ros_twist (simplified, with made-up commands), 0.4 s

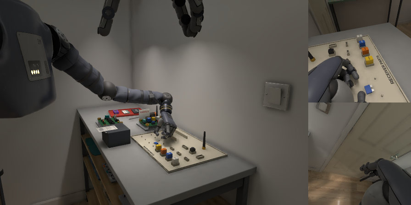R 400 -270 453, 0 0 -100, 100 0 0, 96, tips 15 -12 123, 21 106 124, 4 106 125, -13 107 122, -28 104 102. L 473 366 31, -44 -24 -86, -47 88 -1, 15, tips 17 -26 107, 17 -69 108, 7 -43 74, -10 -40 66, -21 -39 59. Base. Camera 390 -574 414, 6 97 -21, 100 -6 0

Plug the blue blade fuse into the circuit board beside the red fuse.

right_twist: {linear: {x: 0.000, y: 0.000, z: 0.000}, angular: {x: 0.00, y: 0.00, z: 0.00}}
right_gripper: {position: 0.096}
right_thumb: {thumb_x: 0.000, thumb_y: 0.000, thumb_z: 0.000}
right_index: {index_x: 0.000, index_y: 0.000, index_z: 0.000}
right_middle: {middle_x: 0.000, middle_y: 0.000, middle_z: 0.000}
right_ring: {ring_x: 0.000, ring_y: 0.000, ring_z: 0.000}
right_little: {little_x: 0.000, little_y: 0.000, little_z: 0.000}
left_twist: {linear: {x: -0.015, y: -0.006, z: -0.029}, angular: {x: 0.01, y: 0.01, z: 0.02}}
left_gripper: {position: 0.016}
left_thumb: {thumb_x: 0.000, thumb_y: 0.000, thumb_z: 0.000}
left_index: {index_x: 0.000, index_y: 0.000, index_z: 0.000}
left_middle: {middle_x: 0.000, middle_y: 0.000, middle_z: 0.000}
left_ring: {ring_x: 0.000, ring_y: 0.000, ring_z: 0.000}
left_little: {little_x: 0.000, little_y: 0.000, little_z: 0.000}
cmd_vel: {linear: {x: 0.000, y: 0.000}, angular: {z: 0.000}}
